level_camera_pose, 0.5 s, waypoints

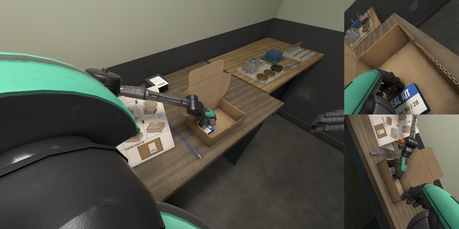R 488 366 256, 10 94 32, -87 -8 48, 88, tips 15 -4 124, 21 98 126, 4 98 125, -12 99 122, -28 99 105. L 171 591 483, -1 100 0, -82 -1 -57, 77, tips 15 0 125, 21 -93 126, 4 -93 126, -13 -94 122, -26 -90 109. Base. Head 46 46. Camera 613, 0 72 69, 100 1 0
R622591314510594532413492548088t500500500i500500500m500500500r500500500l500500500 L543648371499600500418499443077t500500500i500500500m500500500r500500500l500500500 B500500500 E500500

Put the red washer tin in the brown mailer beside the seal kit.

Rm500501500l500500501 L536608366496600501421497438077i500499500l499497499
